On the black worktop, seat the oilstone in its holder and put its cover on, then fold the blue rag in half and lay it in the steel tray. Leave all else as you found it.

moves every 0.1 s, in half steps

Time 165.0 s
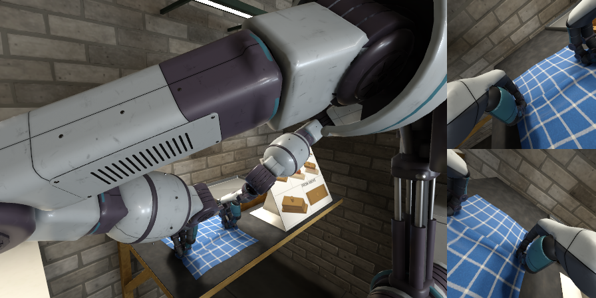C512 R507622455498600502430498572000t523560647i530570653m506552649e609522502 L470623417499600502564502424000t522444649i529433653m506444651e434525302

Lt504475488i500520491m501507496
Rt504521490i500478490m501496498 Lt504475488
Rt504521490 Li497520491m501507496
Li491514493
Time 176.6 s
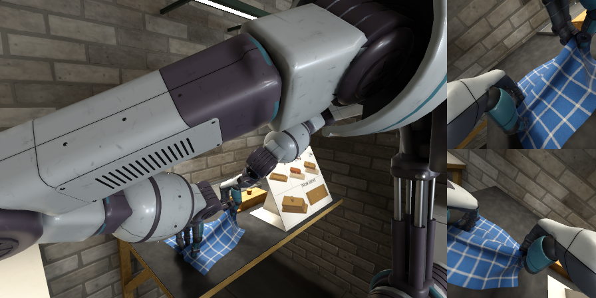C512 R507606453499600501430498572000t518552651i528566654m506567653e609513504 L475622420499600501558502419043t519474653i530410655m506411655e435527303

Lt502499501
Lt503500501
Lt504500501
Lt505500501
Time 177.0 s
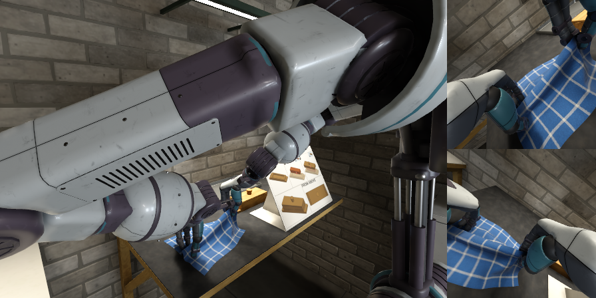C512 R507607453499600501430498572000t518552651i528566654m506567653e609513504 L475622420500600500558500419042t519473653i530410654m506411655e435527304

Li500501500
Lt503497500i500502500m500504499
Lt502495500i500504500m500505500
Li500504500
Lm500505500
Li500505500m500505500
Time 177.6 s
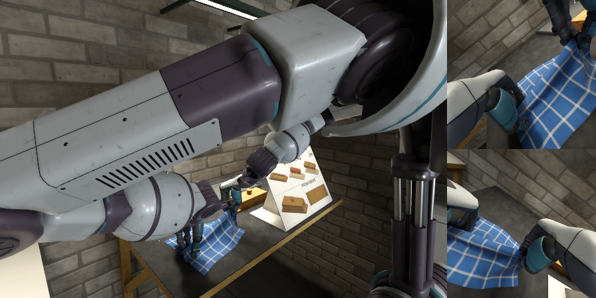C512 R507607453499600501430498572000t518552651i528566654m506567653e609513504 L475622420500600501558500419039t519473653i529412655m506415655e435527304

Lt503494500i500505500m500506500
Li500506500m500505500
Lt503498500i500506500m500506500
Li500507500m500506500
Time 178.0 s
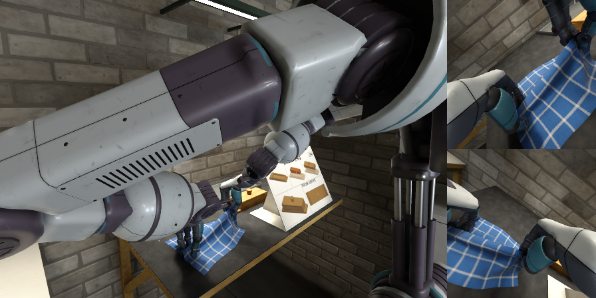C512 R507606453499600501430498572000t518552651i528566654m506567653e609513504 L475622420500600501558501419035t519473653i529415655m506420655e435527304

Li500507499m500502499
Li500508499
Lt504484497i500511497m500506497
Lt505470492i500520493m500510496
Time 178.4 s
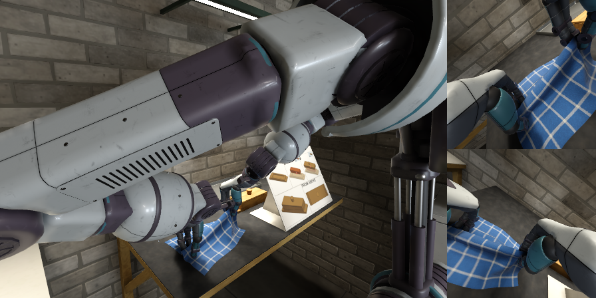C512 R507607453499600501430498572000t518552651i528566654m506567653e609513504 L475622420500600501558501419030t519473653i529420655m506424653e435527303

Lt507457486i500529489m500514495
Li500519492
Lt504476491i500511496m500507498
Lt504476491i499512496m500505499
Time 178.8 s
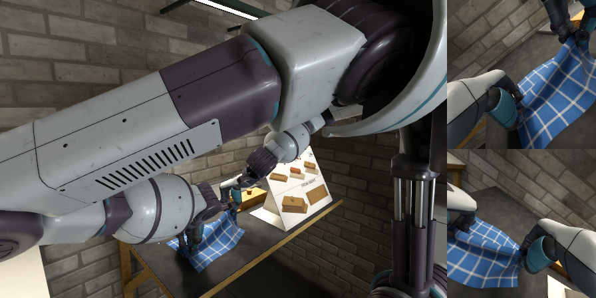C512 R507606453499600501430498572000t518552651i528566654m506567653e609513505 L475623419500600501558501419000t521454649i530435650m506435650e435528303

Lt504475490i499513495m501506498
Lt505473489i499515494m501507498
Lt505472489i500517493m501508498
hold
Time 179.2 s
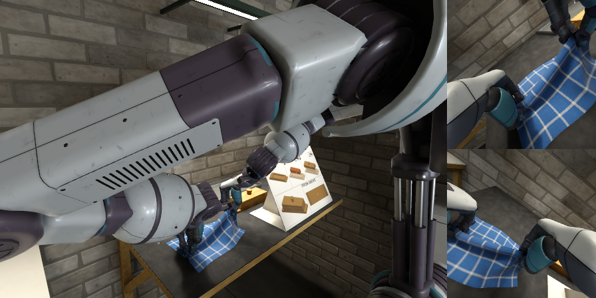C512 R507606453499600501430498572000t518552651i528566654m506567653e609513505 L475623420500600501558501419000t521453650i532437651m507436652e435528303

Lt505470488i499518493m500509497
Lt505470487i496517493m500510496
Lt505470487m500511496
Lt505469487i492513494
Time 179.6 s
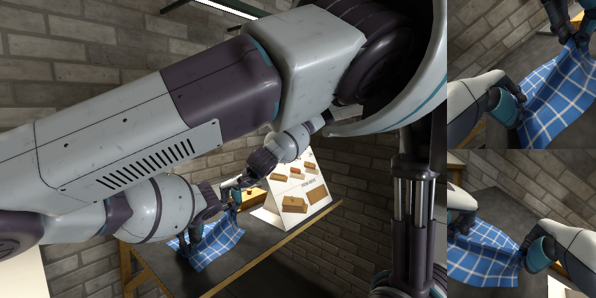C512 R507606453499600501430498572000t518552651i528566654m506567653e609513504 L475623420500600501558501419000t520453650i533440652m505437652e435528303

Lt506468486i495516492m501511495
Li498519491m502511495
Lt509467486
Lm503512495
